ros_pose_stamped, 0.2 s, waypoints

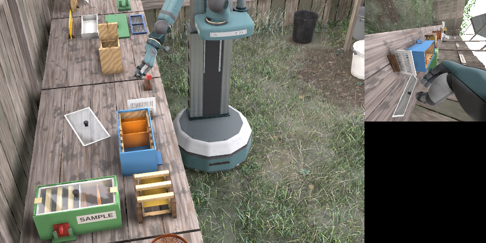R 548 -484 186, 0 -70 -71, 100 0 0, 24, tips 15 28 124, 21 66 125, 4 66 125. Base. Camera 2233 -539 1222, -78 12 -62, 16 99 -1
pose: {position: {x: 0.5485, y: -0.4837, z: 0.1860}, orientation: {x: 0.655, y: 0.654, z: -0.268, w: 0.267}}
gripper: {position: 0.0235}
thumb: {thumb_x: 0.0151, thumb_y: 0.0276, thumb_z: 0.1239}
index: {index_x: 0.0212, index_y: 0.0662, index_z: 0.1253}
middle: {middle_x: 0.0044, middle_y: 0.0660, middle_z: 0.1254}
base: {forward: 0.0000, left: 0.0000, turn_left: 0.000}

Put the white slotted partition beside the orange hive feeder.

pose: {position: {x: 0.5470, y: -0.4831, z: 0.1862}, orientation: {x: 0.653, y: 0.655, z: -0.270, w: 0.268}}
gripper: {position: 0.0237}
thumb: {thumb_x: 0.0152, thumb_y: 0.0273, thumb_z: 0.1239}
middle: {middle_x: 0.0044, middle_y: 0.0661, middle_z: 0.1254}
base: {forward: 0.0724, left: 0.0007, turn_left: 0.022}
